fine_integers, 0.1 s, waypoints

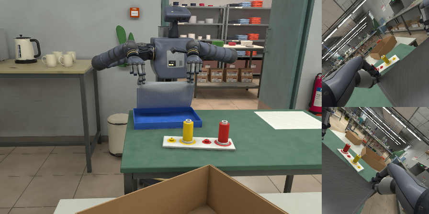R 652 -324 198, 37 2 -93, 93 6 37, 0, tips 14 41 125, 25 49 125, 7 52 126, -11 43 56, -22 42 51. L 677 -91 203, 36 -10 -93, -89 26 -37, 0, tips 15 -40 125, 24 -49 125, 6 -49 126, -10 -43 56, -22 -41 51. Base. Camera 1840 -517 465, -92 23 -31, 23 97 1
65200,-32365,19776,19486,20841,4005,0,1404,4144,12498,2474,4914,12540,658,5178,12600,-1055,4268,5574,-2214,4201,5105,67651,-9110,20260,-17229,23039,-4420,0,1502,-4000,12515,2421,-4863,12521,647,-4862,12650,-986,-4306,5582,-2168,-4149,5079,0,0,0

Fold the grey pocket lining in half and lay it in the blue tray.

68431,-32773,17221,19512,20782,4116,0,1622,5651,11982,2141,4295,12252,610,4390,12168,-1076,4293,5538,-2148,4117,5134,70881,-9444,17778,-17215,22984,-4489,0,1614,-5609,11959,2101,-4097,12234,535,-4023,12192,-998,-4331,5564,-2095,-4064,5148,-73,0,-2
